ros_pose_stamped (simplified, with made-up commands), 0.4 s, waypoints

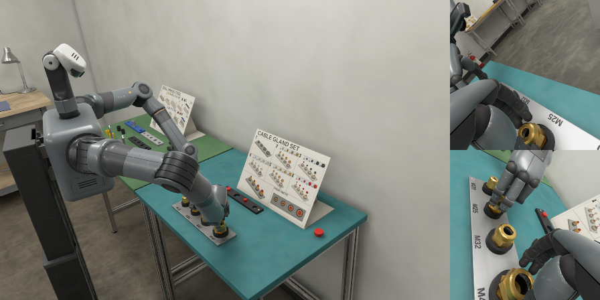R 464 -166 65, 0 -1 -100, 49 87 0, 49, tips 16 14 124, 26 79 125, 6 79 125, -13 41 62. L 427 13 64, 0 1 -100, 21 98 1, 33, tips 17 -22 124, 26 -71 125, 6 -71 124, -13 -40 63. Base. Camera 68 -1247 959, 34 82 -45, 90 -42 -9
right_pose: {position: {x: 0.4636, y: -0.1660, z: 0.0650}, orientation: {x: 0.255, y: 0.967, z: -0.002, w: 0.001}}
right_gripper: {position: 0.0487}
right_thumb: {thumb_x: 0.0164, thumb_y: 0.0139, thumb_z: 0.1236}
right_index: {index_x: 0.0265, index_y: 0.0793, index_z: 0.1250}
right_middle: {middle_x: 0.0056, middle_y: 0.0789, middle_z: 0.1249}
right_ring: {ring_x: -0.0132, ring_y: 0.0408, ring_z: 0.0624}
left_pose: {position: {x: 0.4267, y: 0.0131, z: 0.0638}, orientation: {x: -0.107, y: -0.994, z: -0.005, w: 0.002}}
left_gripper: {position: 0.0326}
left_thumb: {thumb_x: 0.0170, thumb_y: -0.0222, thumb_z: 0.1236}
left_index: {index_x: 0.0257, index_y: -0.0712, index_z: 0.1245}
left_middle: {middle_x: 0.0056, middle_y: -0.0714, middle_z: 0.1243}
left_ring: {ring_x: -0.0131, ring_y: -0.0398, ring_z: 0.0630}
base: {forward: 0.0000, left: 0.0000, turn_left: 0.000}

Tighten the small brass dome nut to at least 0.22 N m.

right_pose: {position: {x: 0.4638, y: -0.1672, z: 0.0652}, orientation: {x: -0.162, y: 0.987, z: 0.001, w: 0.001}}
right_gripper: {position: 0.0486}
right_thumb: {thumb_x: 0.0164, thumb_y: 0.0142, thumb_z: 0.1236}
right_index: {index_x: 0.0262, index_y: 0.0795, index_z: 0.1250}
right_middle: {middle_x: 0.0056, middle_y: 0.0790, middle_z: 0.1248}
right_ring: {ring_x: -0.0133, ring_y: 0.0401, ring_z: 0.0661}
left_pose: {position: {x: 0.4267, y: 0.0097, z: 0.0644}, orientation: {x: 0.305, y: -0.953, z: 0.001, w: 0.002}}
left_gripper: {position: 0.0330}
left_thumb: {thumb_x: 0.0171, thumb_y: -0.0219, thumb_z: 0.1236}
left_index: {index_x: 0.0256, index_y: -0.0709, index_z: 0.1245}
left_middle: {middle_x: 0.0056, middle_y: -0.0711, middle_z: 0.1243}
left_ring: {ring_x: -0.0132, ring_y: -0.0400, ring_z: 0.0664}
